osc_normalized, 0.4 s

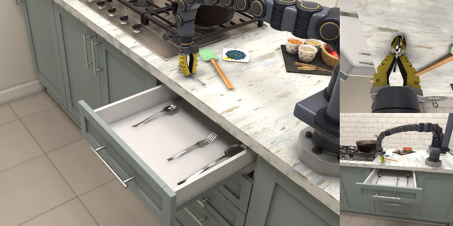R 520 47 171, -20 -1 -98, 1 -100 0, 1. Camera -383 832 875, 63 -50 -60, -60 -80 3

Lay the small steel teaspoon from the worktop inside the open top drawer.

[-0.001, 0.032, 0.230, 0.000, 0.000, 0.000, 1.00]
